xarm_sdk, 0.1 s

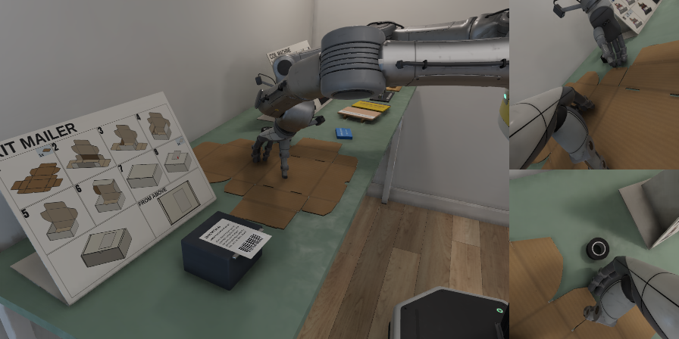R 720 -178 812, -23 64 -73, 17 -71 -68, 29, tips 15 29 135, 25 73 136, 7 74 136, -11 73 131. L 687 14 795, 2 -1 -100, -79 61 -2, 104, tips 9 11 133, 25 -112 135, 4 -119 134, -11 -113 131. Base. Camera 405 978 1282, 30 -84 -45, -94 -33 0
right.set_servo_cartesian([720.4, -177.9, 811.6, -137.2, 3.2, 16.7])
right.set_gripper_position(236)
right.move_thumb(15.0, 28.9, 134.6)
right.move_index(25.1, 73.4, 135.7)
right.move_middle(6.6, 74.4, 136.2)
right.move_ring(-11.2, 73.1, 131.3)
left.set_servo_cartesian([687.2, 14.4, 795.1, -178.7, 0.0, -127.5])
left.set_gripper_position(850)
left.move_thumb(8.6, 11.2, 132.6)
left.move_index(24.9, -112.4, 134.9)
left.move_middle(4.3, -119.3, 134.0)
left.move_ring(-11.4, -113.2, 131.3)
base.move(0.0, 0.0, 0.0)

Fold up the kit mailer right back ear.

right.set_servo_cartesian([720.1, -180.4, 805.4, -141.6, 3.0, 16.4])
right.set_gripper_position(224)
right.move_thumb(15.0, 29.0, 134.6)
right.move_index(25.0, 71.3, 135.6)
right.move_middle(6.6, 73.4, 136.2)
left.set_servo_cartesian([685.2, 17.3, 784.2, -179.7, -0.1, -128.0])
left.set_gripper_position(787)
left.move_thumb(8.8, 10.8, 133.1)
left.move_middle(7.3, -112.3, 135.9)
base.move(0.0, -0.2, 0.0)
